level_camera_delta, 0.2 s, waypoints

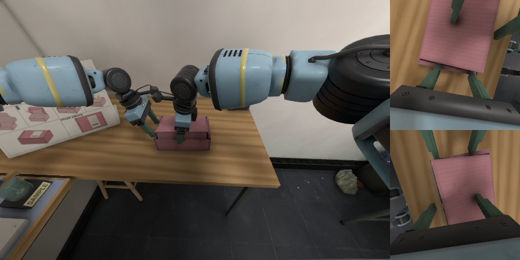R -56 357 351, -18 97 16, -1 -17 99, 93. L -164 369 375, 35 94 0, 1 0 -100, 65. Base. Head -1 46. Camera 457, 0 72 70, 100 0 0

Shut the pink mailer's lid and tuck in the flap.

R499514498494500500499 L499511500500500501501 B500500500 E500500
